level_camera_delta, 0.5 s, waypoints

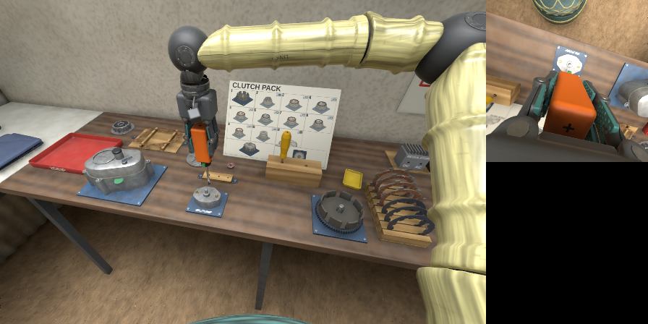R -108 342 469, -1 100 0, -98 -1 21, 42. Base. Camera 572, 0 65 76, 100 0 0

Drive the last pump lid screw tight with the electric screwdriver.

R460512492500499500490 B500500500
